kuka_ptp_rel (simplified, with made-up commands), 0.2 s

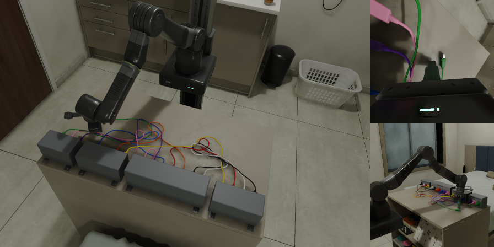R joints 12 64 60 -18 75 54, 602 -241 869, -36 -23 -91, -77 -48 42, 0. Torso joints 487. Base. Camera 1232 287 1739, -66 -15 -74, -30 95 7

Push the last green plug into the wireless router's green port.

PTP_REL {A1 1.20, A2 -3.29, A3 2.64, A4 2.44, A5 -2.97, A6 -2.01}
